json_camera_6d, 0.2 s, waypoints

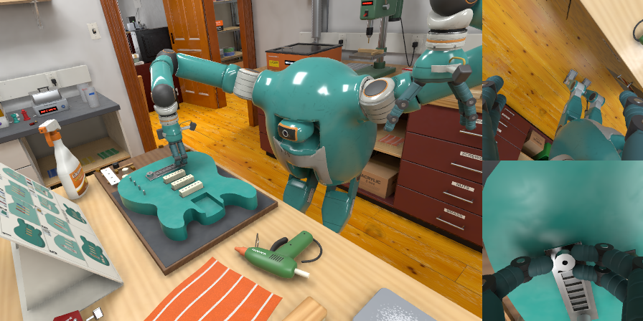R -213 7 1009, 10 88 47, 45 39 -81, 18, tips 0 -18 129, 12 17 130, -12 17 131. L 386 -78 608, 11 87 47, -99 3 16, 126, tips 0 75 145, 12 -74 147, -12 -74 147. Base. Camera 1397, -11 -87 -48
{"right": {"position": [-0.213, 0.007, 1.009], "rotation": [0.890, -0.290, 0.352, 0.445, 0.385, -0.808], "gripper": 0.018, "thumb": [0.000, -0.018, 0.129], "index": [0.012, 0.017, 0.130], "middle": [-0.012, 0.017, 0.131]}, "left": {"position": [0.386, -0.078, 0.608], "rotation": [-0.127, 0.485, -0.865, -0.986, 0.035, 0.165], "gripper": 0.126, "thumb": [0.000, 0.075, 0.145], "index": [0.012, -0.074, 0.147], "middle": [-0.012, -0.074, 0.147]}, "base": [0.000, 0.000, 0.000]}

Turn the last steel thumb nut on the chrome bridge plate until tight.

{"right": {"position": [-0.213, 0.007, 1.009], "rotation": [0.880, -0.299, 0.370, 0.465, 0.379, -0.800], "gripper": 0.018, "thumb": [0.000, -0.017, 0.129], "index": [0.012, 0.018, 0.130], "middle": [-0.012, 0.017, 0.131]}, "left": {"position": [0.386, -0.078, 0.608], "rotation": [-0.128, 0.485, -0.865, -0.986, 0.034, 0.165], "gripper": 0.126, "thumb": [0.000, 0.075, 0.145], "index": [0.012, -0.074, 0.147], "middle": [-0.012, -0.074, 0.147]}, "base": [0.000, 0.000, 0.000]}
